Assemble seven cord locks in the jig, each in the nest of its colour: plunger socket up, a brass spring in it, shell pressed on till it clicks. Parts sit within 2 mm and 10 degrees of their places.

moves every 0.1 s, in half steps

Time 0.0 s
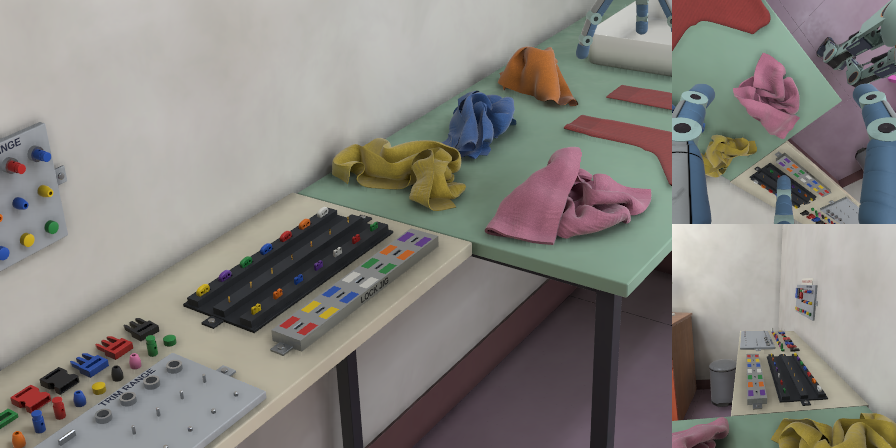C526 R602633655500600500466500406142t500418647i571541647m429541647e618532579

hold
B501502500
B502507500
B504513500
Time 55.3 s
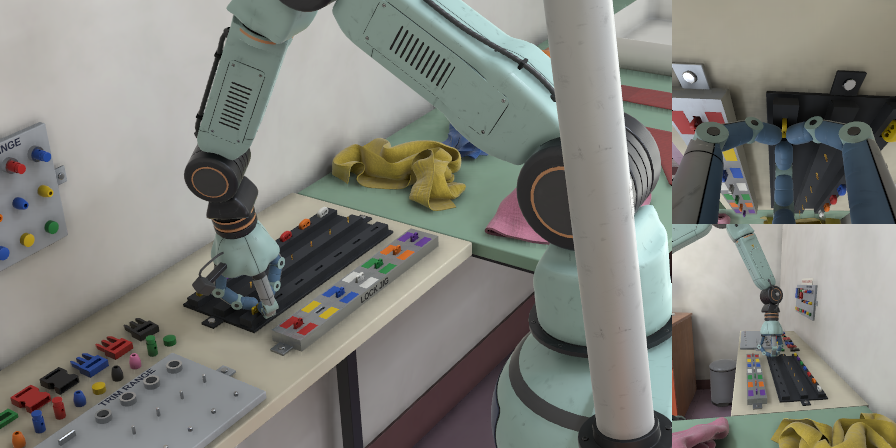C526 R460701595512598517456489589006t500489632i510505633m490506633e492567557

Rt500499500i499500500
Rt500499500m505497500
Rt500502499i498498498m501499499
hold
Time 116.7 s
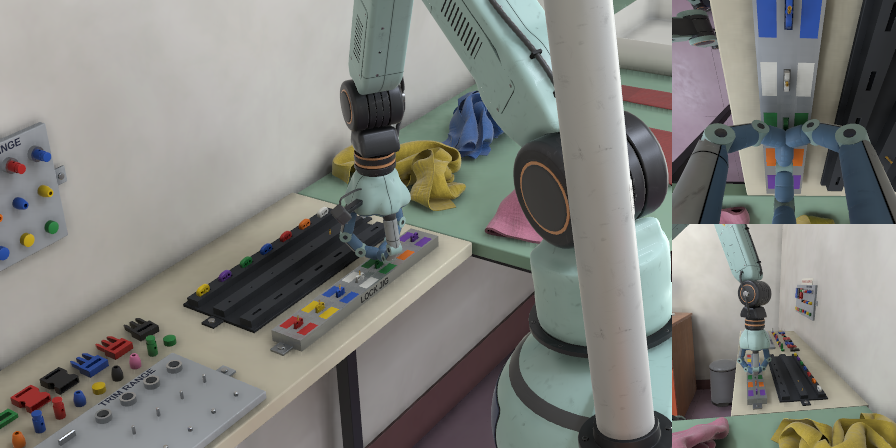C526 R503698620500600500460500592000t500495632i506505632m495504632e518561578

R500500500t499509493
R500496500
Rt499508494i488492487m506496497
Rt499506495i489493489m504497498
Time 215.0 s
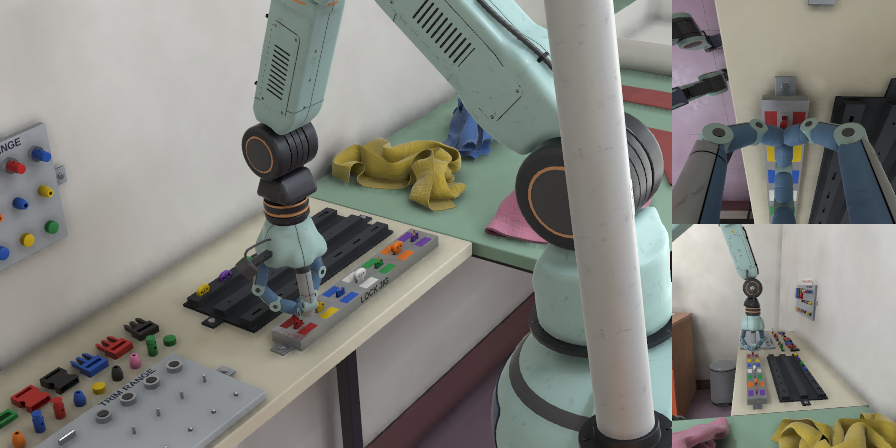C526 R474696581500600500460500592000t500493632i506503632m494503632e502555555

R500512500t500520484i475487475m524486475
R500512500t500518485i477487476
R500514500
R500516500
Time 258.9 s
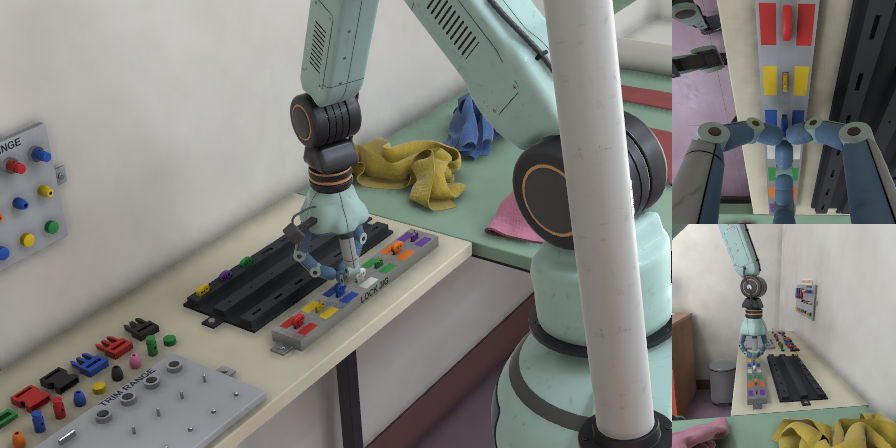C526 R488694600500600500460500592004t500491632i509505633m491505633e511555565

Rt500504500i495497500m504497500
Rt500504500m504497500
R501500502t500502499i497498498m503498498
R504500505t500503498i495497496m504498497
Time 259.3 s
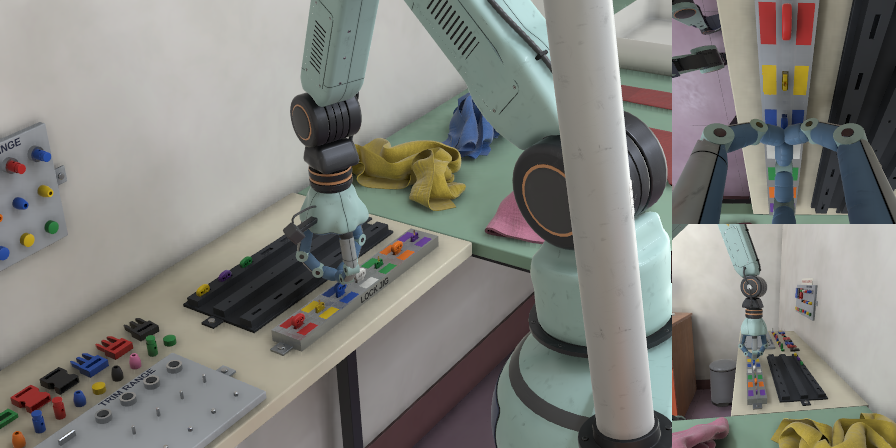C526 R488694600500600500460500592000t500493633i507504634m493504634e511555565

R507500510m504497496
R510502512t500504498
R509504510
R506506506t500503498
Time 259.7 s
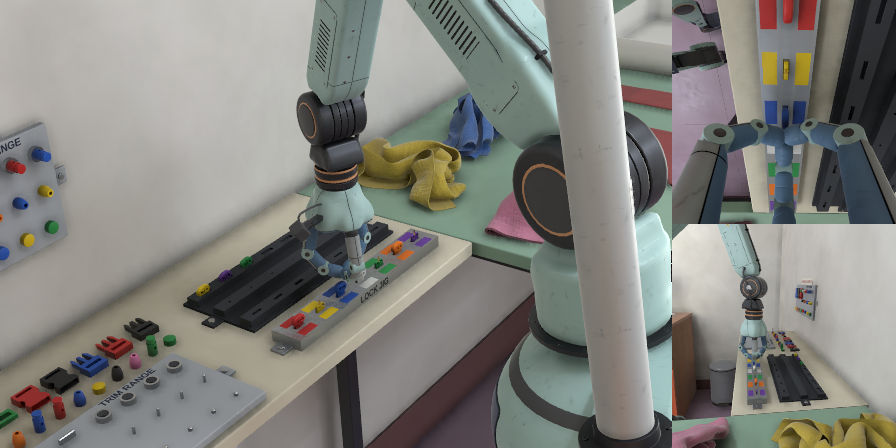C526 R490695602500600500460500592000t500493633i507504634m493504633e512555567

R501506502
R500508500
R500508500
R500508500i496498497
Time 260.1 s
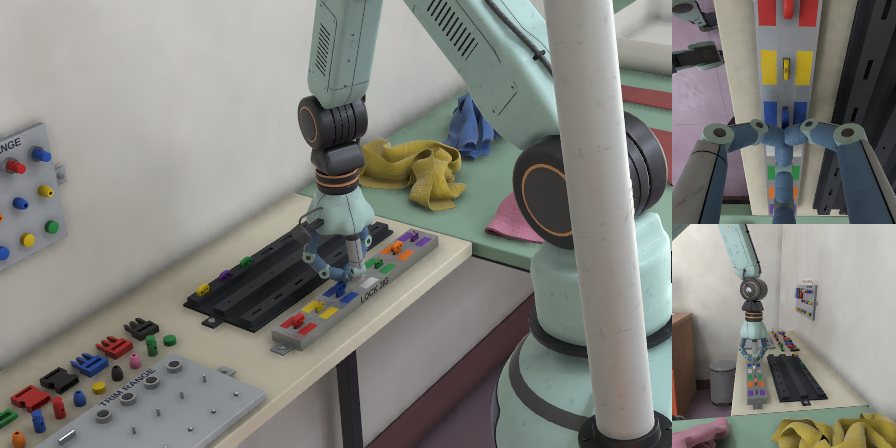C526 R490696602500600500460500592000t500493633i507504634m493504633e511557568

R500506500
R500506500
R499508498
R499510498t500502499
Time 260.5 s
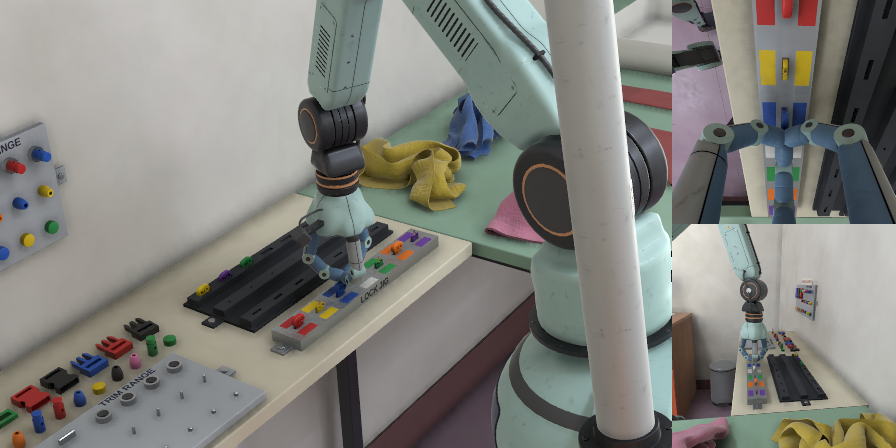C526 R490697602500600500460500592000t500494632i506504632m493504633e511557568

R499512498t500505497i493496495m508495495
R502514499t500512492i484490487m517490486
R501516497t500518486i477486476m524486475
Rt500518486i477485476m524486475
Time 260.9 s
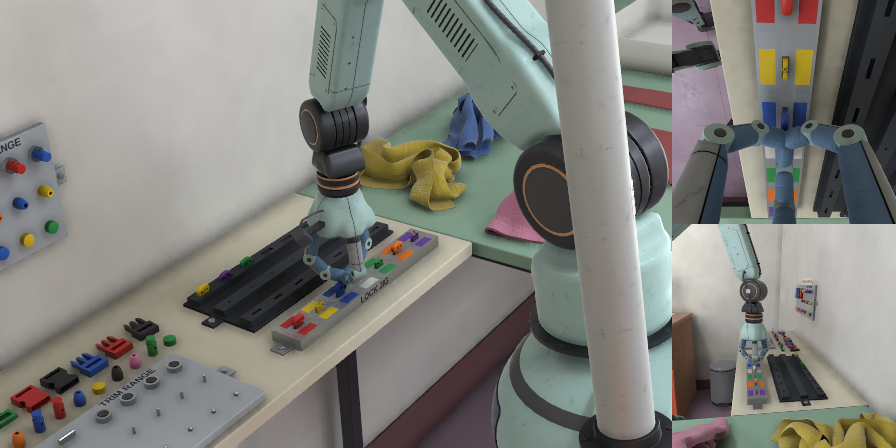C526 R490698603500600500460500592000t500495631i505505631m494504632e511557569

hold
hold
hold
R499510498
R499506498
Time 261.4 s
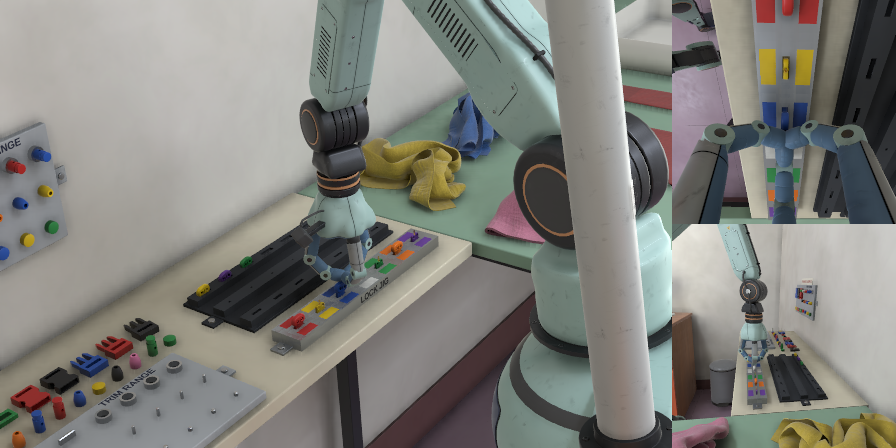C526 R490698603500600500460500592000t500495631i505504631m494504632e511557569

R497502497
R499496496i477485476
R499492498
R500490500t500517486i479486477m522487477
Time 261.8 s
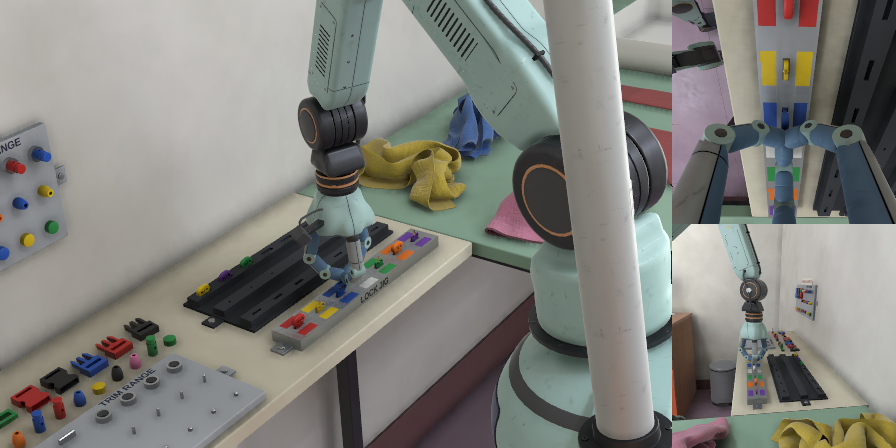C526 R490697602500600500460500592000t500495632i505504632m494503632e511557568

R500490500i478486476m523487476
R500492500t500518485i477486475m524486475
hold
hold
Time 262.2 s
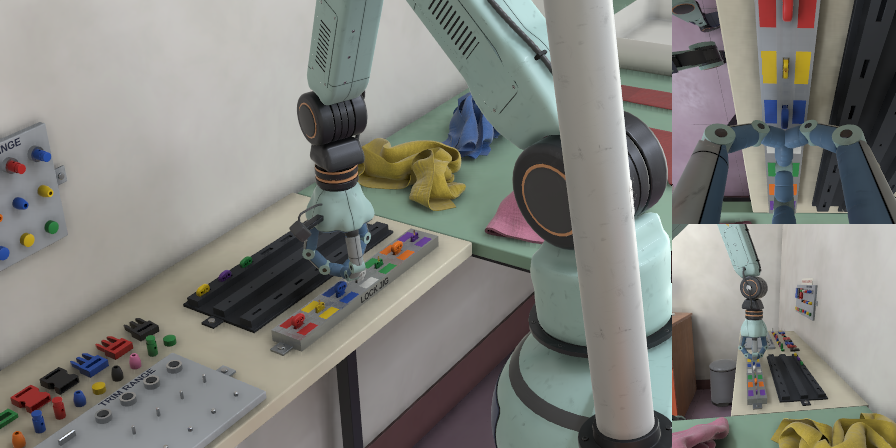C526 R490695602500600500460500592000t500495632i505504632m494503632e512556567

hold
Rm523486475
R500498500t500515487i480488478m520488478
R500496500t500504493i491494489m509494489
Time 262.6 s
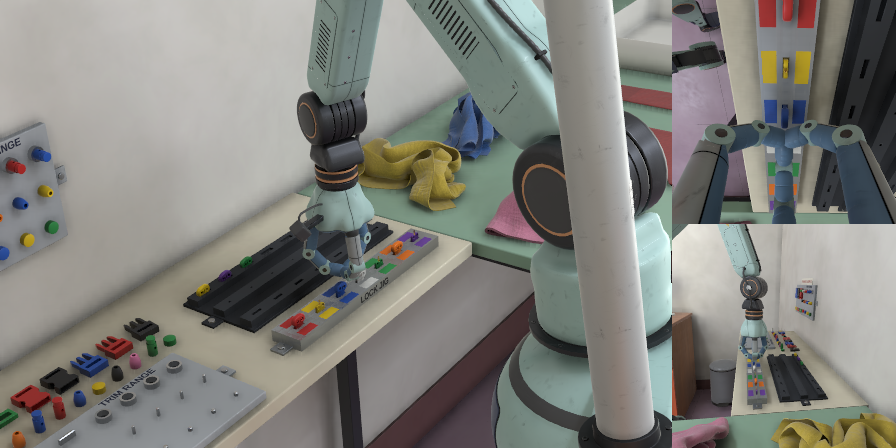C526 R490695602500600500460500592000t500495632i505504632m494503632e512556567

R496496495t500492499i505503498m495501498
R489498485t500487501i510507501m490505501
R488500483m490505502
R493500492t500494502i507504502m493504502
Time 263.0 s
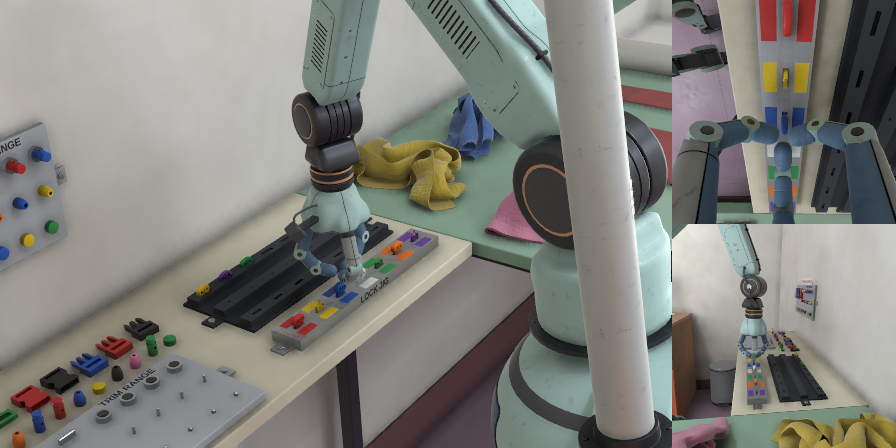C526 R488694600500600500460500592014t500484632i512509632m487506632e511555565

Ri503501501
Rm500501500
Rt500501500i500499500m501500500
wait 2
Rt500504500i496498500m504498500
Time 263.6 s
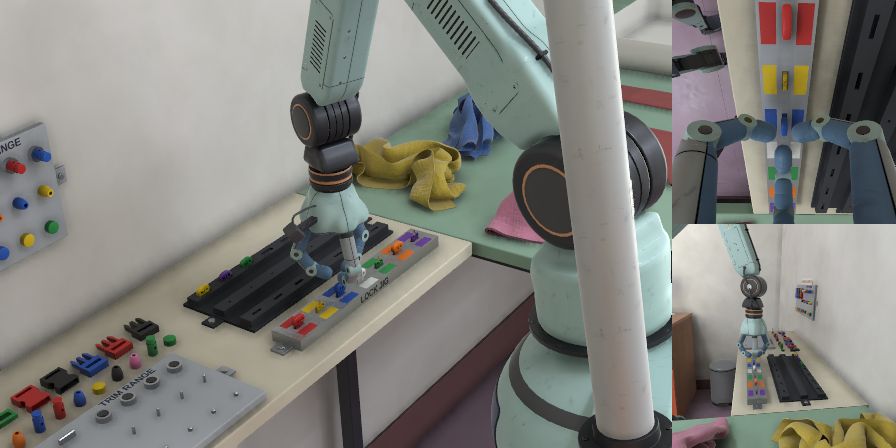C526 R488694600500600500460500592018t500483632i514509632m485508632e511555565

R500502500t500505500i496497500m505498500
R500504500i496497500
R500504500t500504500i496497500m505498500
R500504500t500504500i496497500m504498500
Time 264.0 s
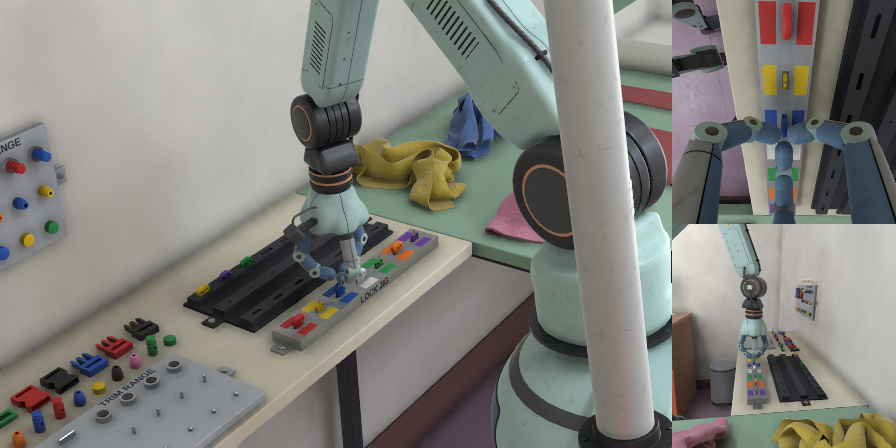C526 R488695600500600500460500592008t500488632i510506633m490506633e511555566

R500504500t500504500i496497500m504498500
R500504500t500504500i496497500m504497500
R500506500t500505500i496498500m504497500
R500506500t500502499i497498498m503498498
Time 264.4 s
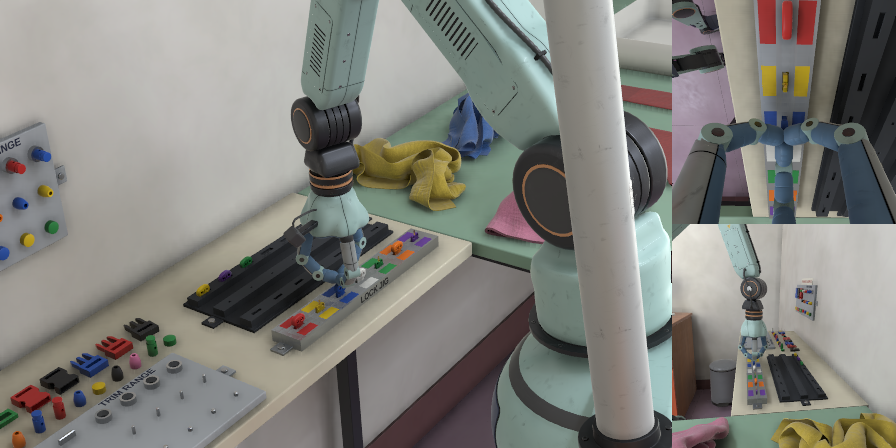C526 R488696600500600500460500592000t500492633i507504634m493504634e510556566

R500506500t500503498i496498497m504498497
R500508500i495497496m505497496
R500510500t500507496i491495494m509495494
R502514499t500513491i482490485m517490485
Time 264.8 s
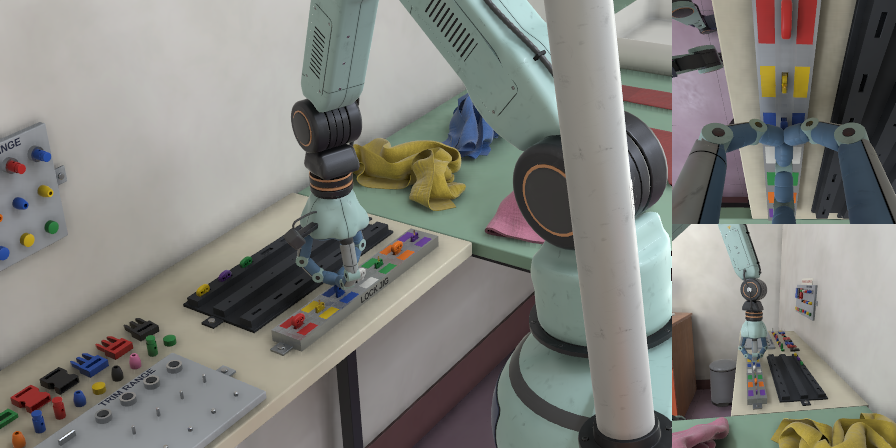C526 R488696600500600500460500592000t500492633i507504633m493504633e510557567

R501518497t500519484i475486474m524486474
R499520498t500518485m524486475
R499522498
R501522497
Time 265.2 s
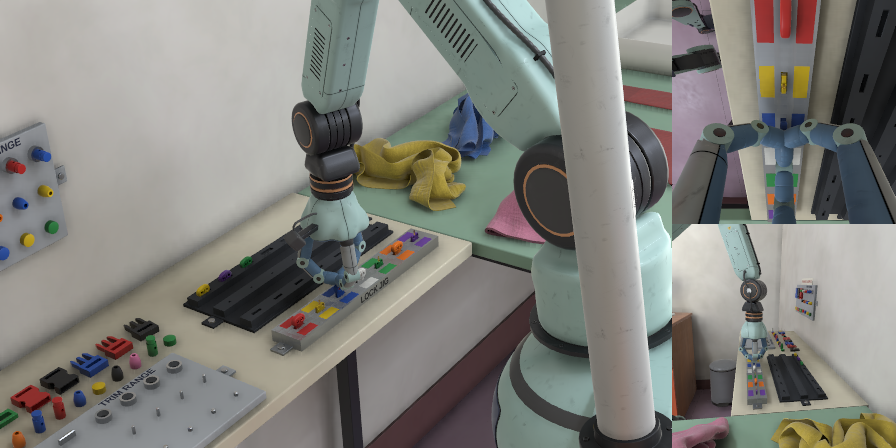C526 R488697600500600500460499592000t500494631i505503631m494503631e510557567

Ri476486477
R501516497
R501510497
R501504497
R501498497
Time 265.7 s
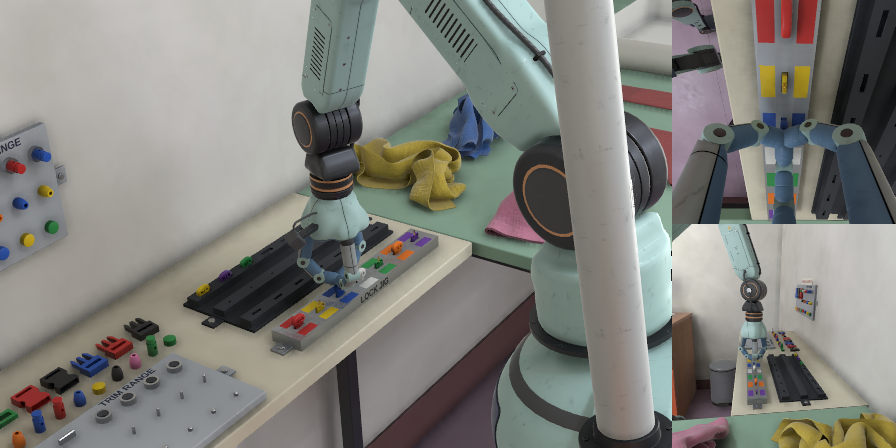C526 R488697600500600500460500592000t500494631i505503632m495503632e510557567

hold
Ri476487475
R500500500
hold
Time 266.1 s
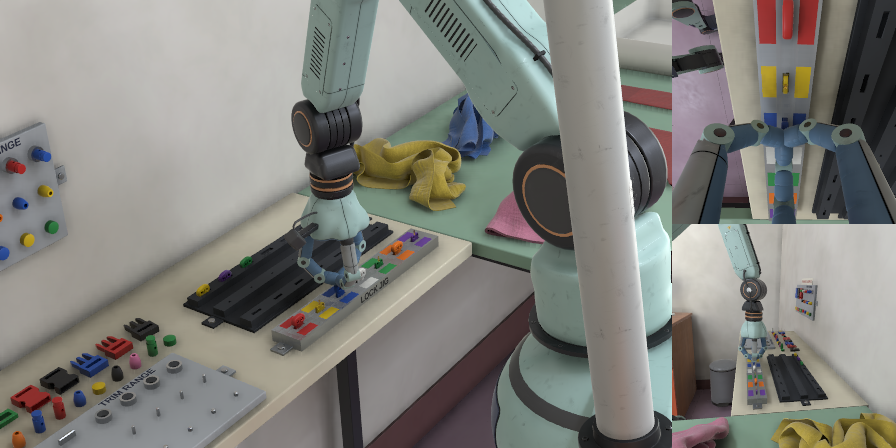C526 R488697600500600500460500592000t500494632i505503632m495503632e510557566

hold
R500504500
R500508500t500515488i480489480m520488480
R500512500t500511492i484492486m516492486
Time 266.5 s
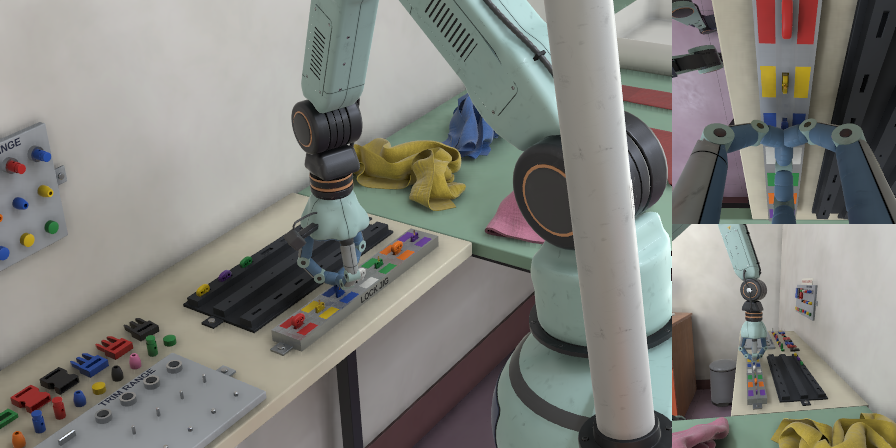C526 R488697600500600500460500592000t500494632i505503632m495503632e510557567

R500514500t500507495i489495491m511495491
R500518500m511494491
R499520498t500514489i481490482m519489482
R501520497t500517487i477487477m523487477
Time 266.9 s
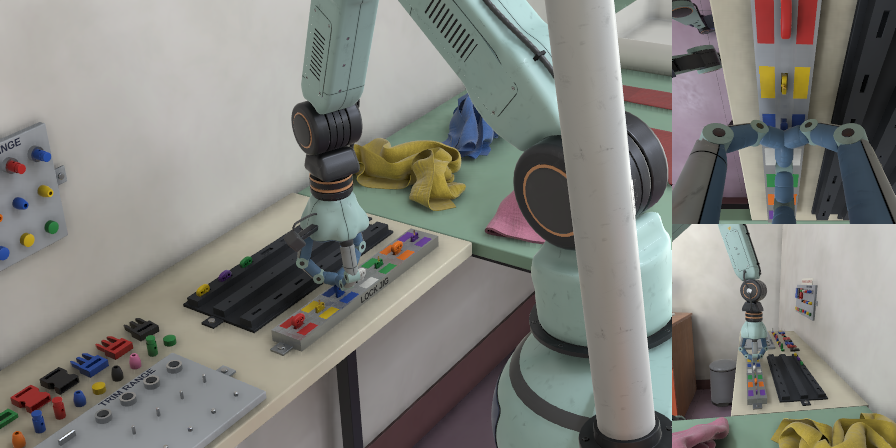C526 R488697600500600500460500592000t500494630i506503631m494503631e509557567

Rt500517487
Rt500518487m523486477
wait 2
R500514500
R500508500
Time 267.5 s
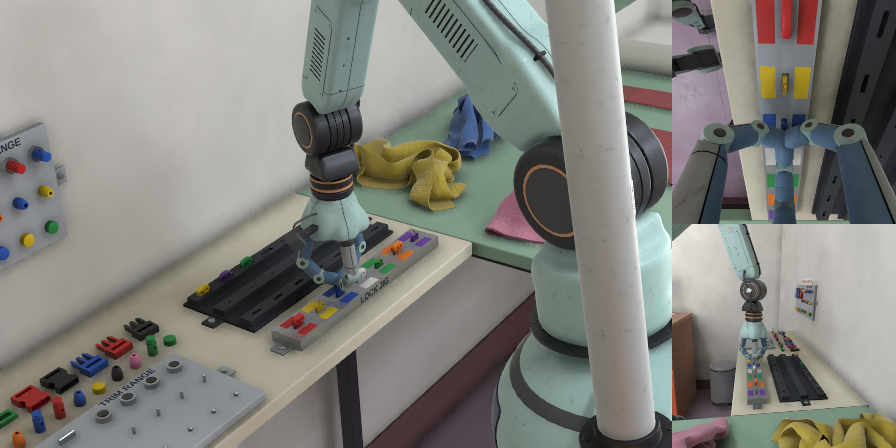C526 R488697600500600500460500592000t500495631i505504631m495504631e510557567

R502502499
R502496499
Ri476486476
R500498500t500517485m523486475
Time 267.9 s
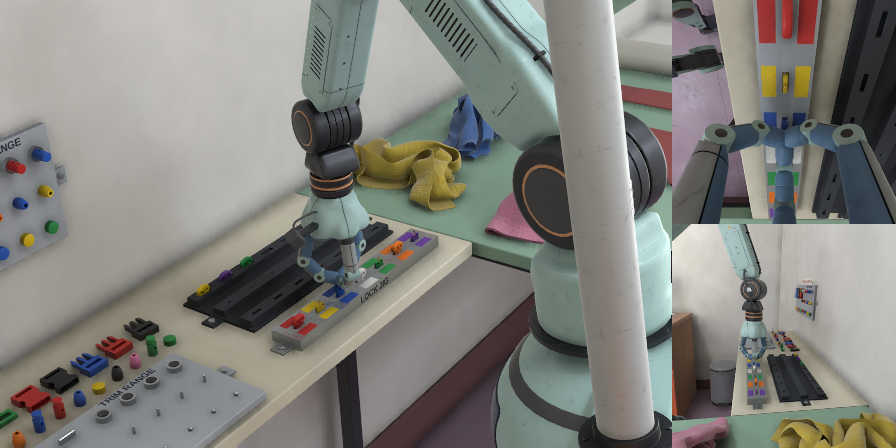C526 R488696600500600500460500592000t500495632i505504632m495504632e510556566

Ri476486475
hold
hold
hold
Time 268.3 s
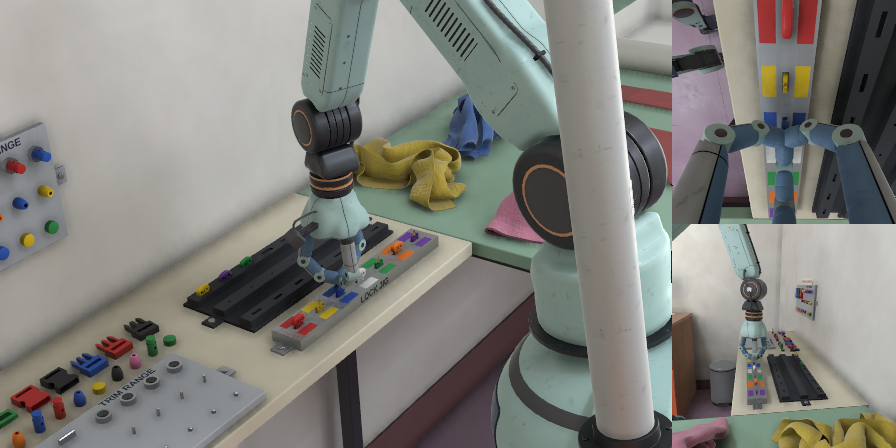C526 R488696600500600500460500592000t500495632i505503632m495504632e510556566

R500492500i477487475m523487475
R500484500t500510490i484491483m516491483
R499488498t500498497i498499495m502499495
Rt500488501i508506500m492506500
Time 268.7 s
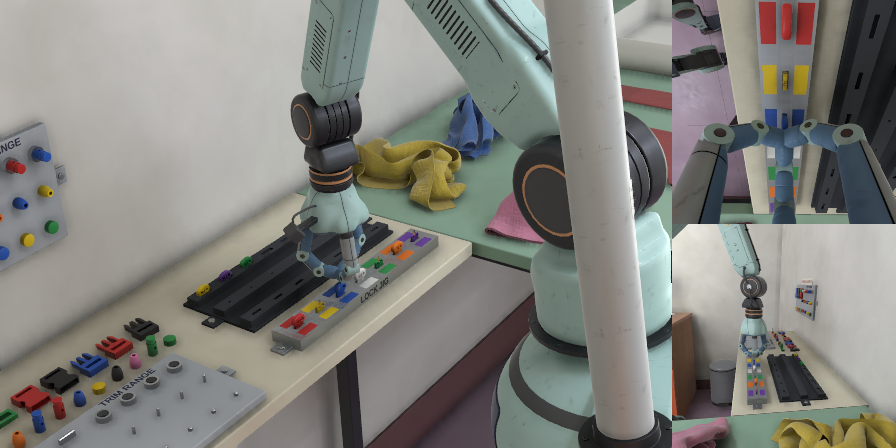C526 R488694600500600500460500592000t500494631i505503631m495503631e511555565

Rt500488502i510507502m490507502
Rm492506502
Rt500497501m495502501
Ri501500500
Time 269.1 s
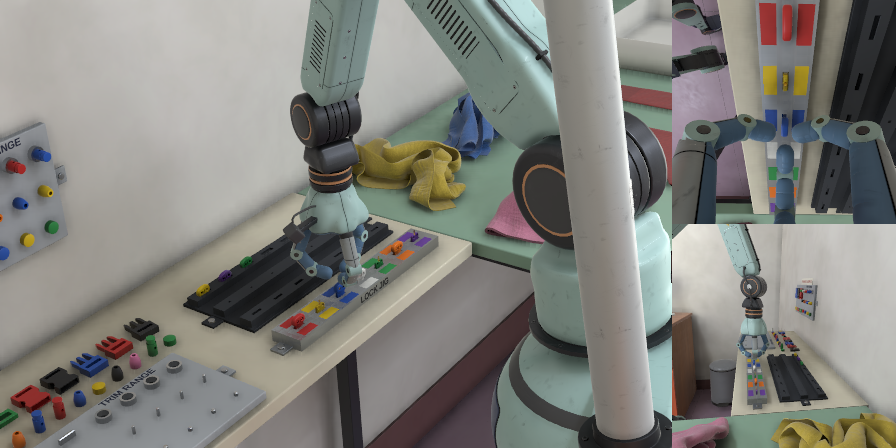C526 R488694600500600500460500592019t500482633i515510633m485509633e511555565

Rm500499500
hold
Rt500505500i496497500m504498500
Rm504498500
R501502502t500505500i496497500m504497500
Rt500504500i496497500m504497500
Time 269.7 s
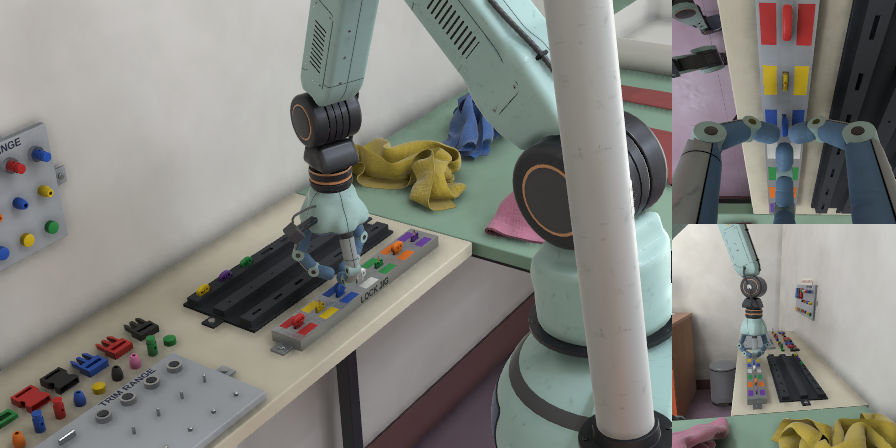C526 R488694600500600500460500592010t500487633i511507633m489507633e511555565

R501504502t500504500i496497500m504497500
Rt500505500i496497500m504497500
R502506499t500505500i495497500m505497500
R502506499t500505500i495498500m505497500
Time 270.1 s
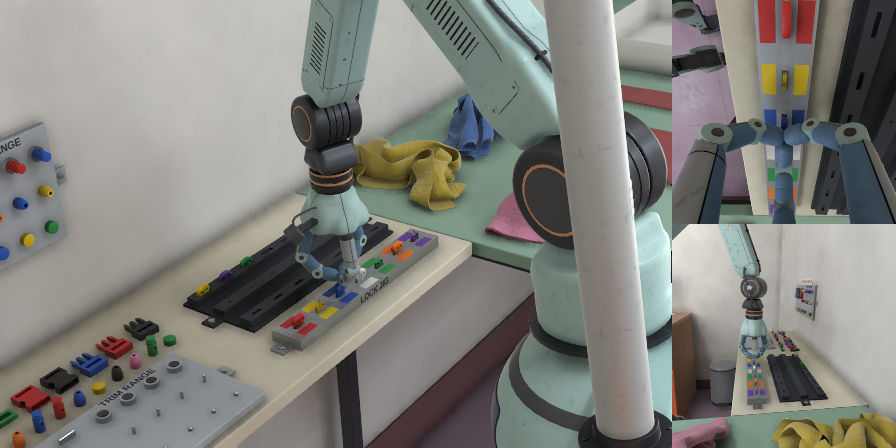C526 R488695600500600500460500592001t500492633i507504633m493504633e510556566

R500506500t500503498i496498497m504498497
R500504500t500504497i495497496m505497496
R500506500t500504497m505497496
R500506500
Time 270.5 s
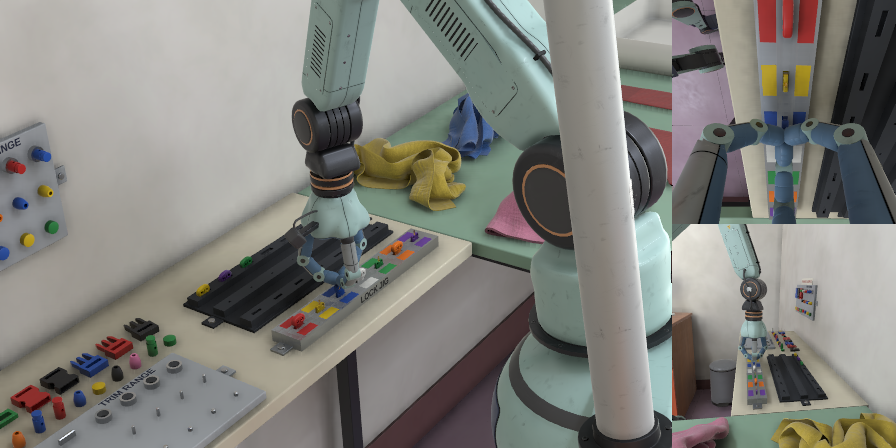C526 R488696600500600500460500592000t500493633i507504634m493504634e510556566

R500508500t500507496i491495494m509495494
R499508498t500514490i482489484m518490484
R497508497t500520484i475485474m524486474
R496508495t500519484i476485474m524485474
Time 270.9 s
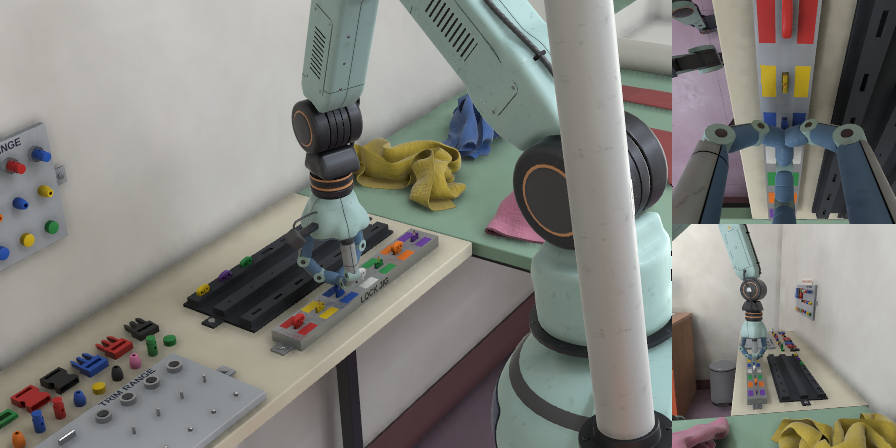C526 R488697600500600500460500592000t500495632i505504632m494504633e510557567

hold
R498508494
Rm524486474
R499508496
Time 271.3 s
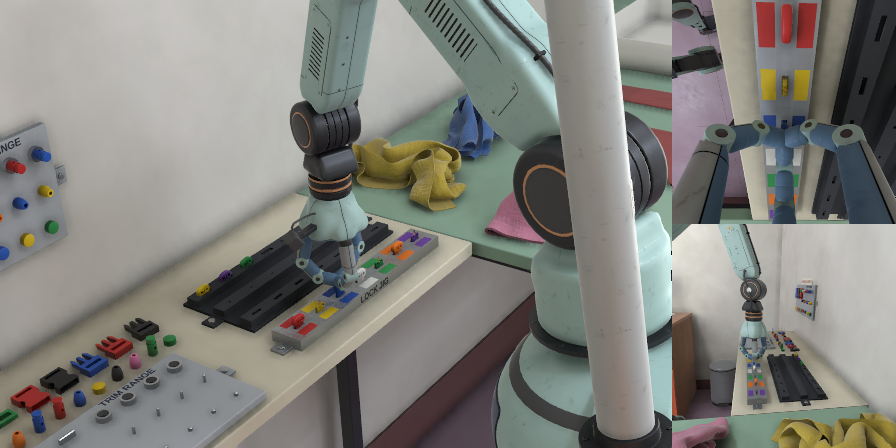C526 R488697599500600500460500592000t500495632i505504632m495504632e509557566

hold
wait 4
Rt500517485i477486476m523486476
Rt500513489i482489482m519489482
Rt500509493i486492488m514492488
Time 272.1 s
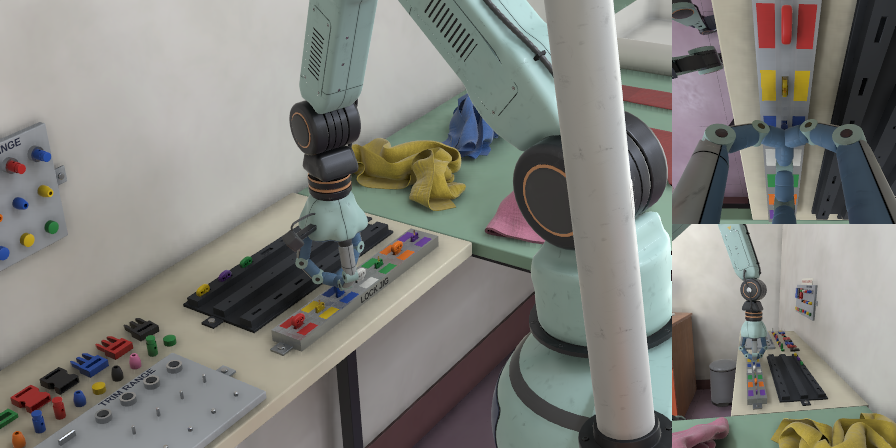C526 R488697599500600500460500592000t500495632i505504632m495504632e509557566

Rt500505496i491496493m509496493
Rt500500499i497499498m503499498
Rt500499500i498500499m502500499
Rm502499499
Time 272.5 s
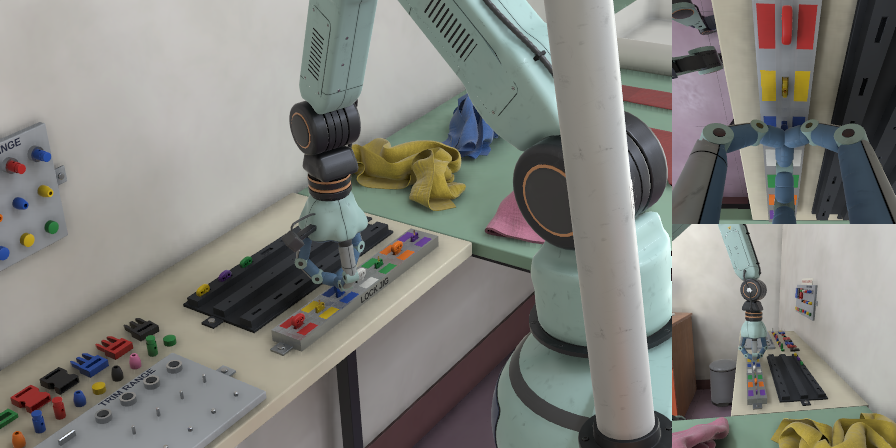C526 R488697599500600500460500592000t500493631i506504632m494504632e509557566

Ri498500499m502499499
hold
R500502500i499500499m501499499
R499498498501500497500
R499494498506500494500
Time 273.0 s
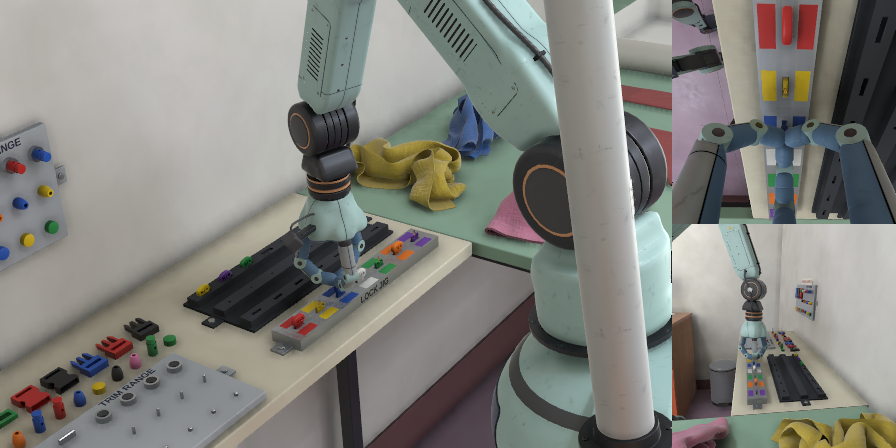C526 R488696599501600501460499592000t500493632i507505632m493505632e509556566

R499492498515500489500i498499499
R501494497524500482500
R499496498527500479500
R498498501529500478500
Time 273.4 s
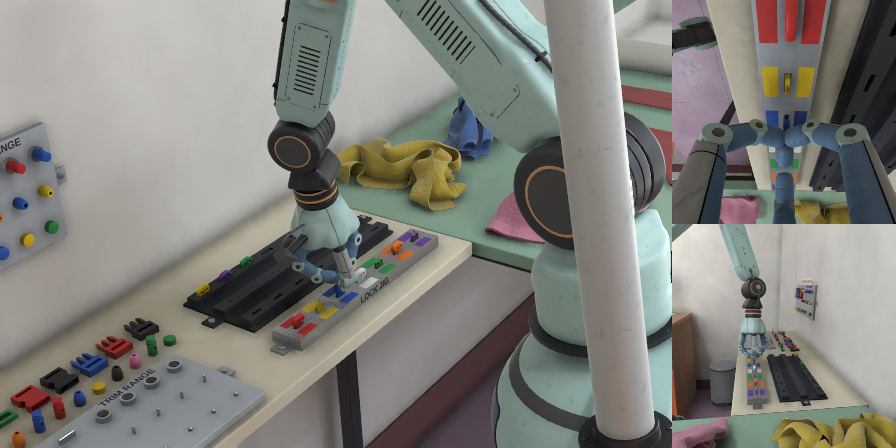C526 R488695599514597518459489591000t500493632i506505632m493505632e505556560

R499502504526500483500m503499498
R499504504516500491500
R501504502
R500506500t500501499
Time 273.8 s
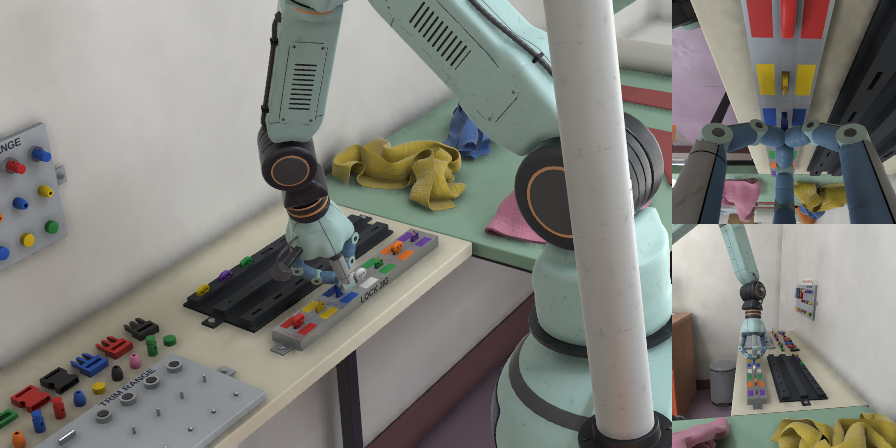C526 R488696600520594527458483589000t500493632i507505632m493505632e501557558

R500508500i497499498
R500508500
R500508500i497499499
R500508500t500507497i491494494m510494493
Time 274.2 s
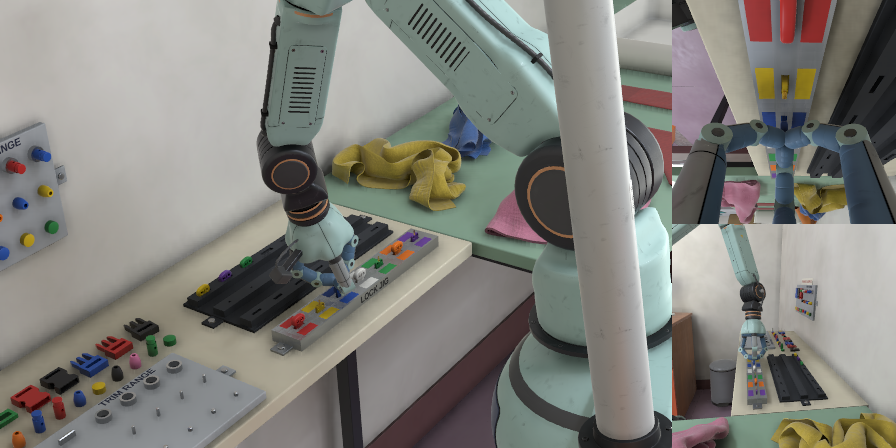C526 R488697600520594527458483589000t500493631i506505631m493505632e501558558

R500510500t500513491i482489485m518489484
R500512500t500518486i477486476m524486475
R502512499i477486477m524486476
hold
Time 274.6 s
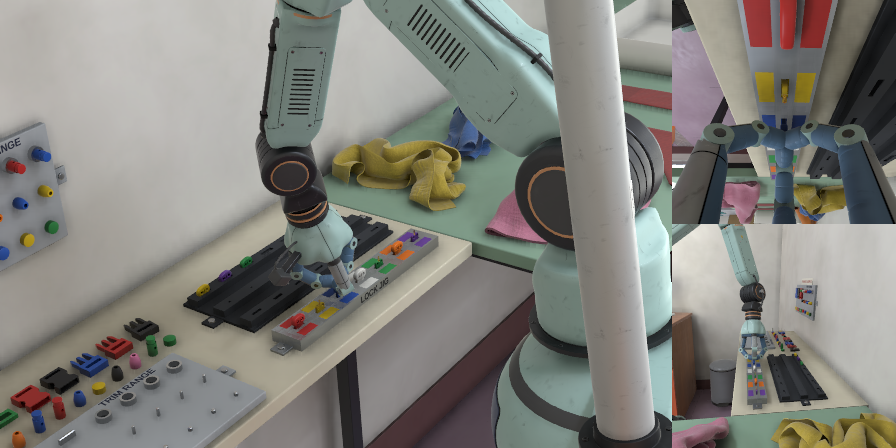C526 R488697599520594528458483589000t500495630i505505631m494504631e500559558

Ri477486477m524486477
Rt500518487
Ri477485477
hold
Rt500518486
Rm524486476
R503510501
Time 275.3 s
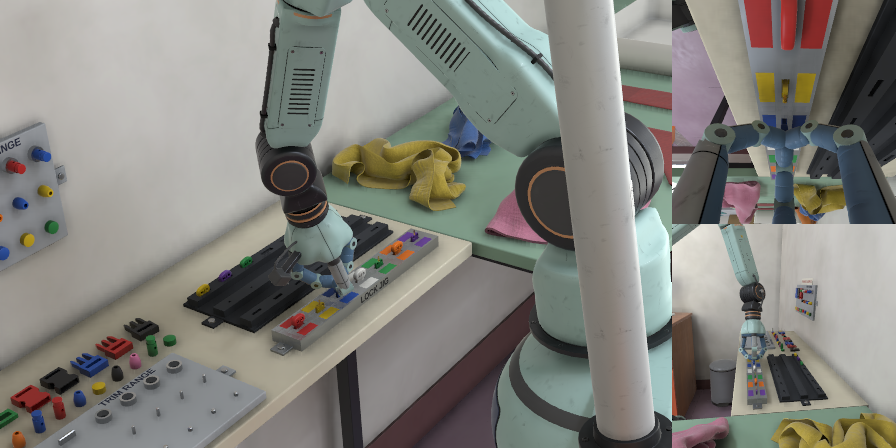C526 R488697599520594528458483589000t500495631i505505631m494504631e500558558

R500510500
R500508500
Ri477485476
hold
hold
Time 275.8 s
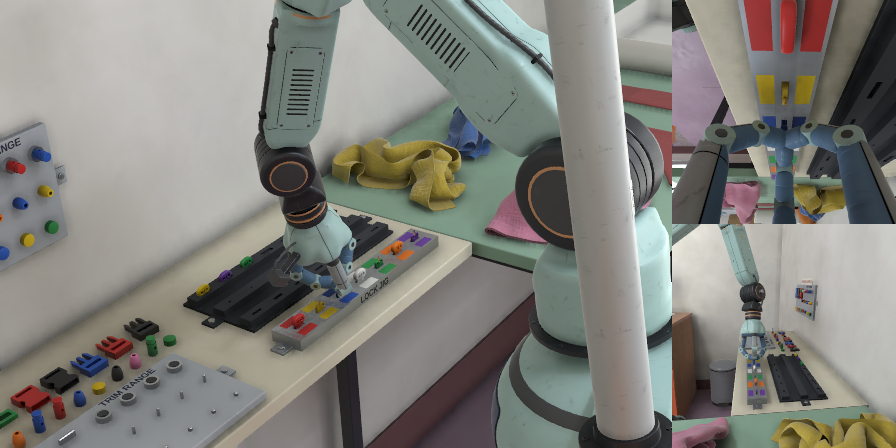C526 R487697598520594528458483589000t500495631i505505632m494504632e500559558

hold
hold
hold
hold
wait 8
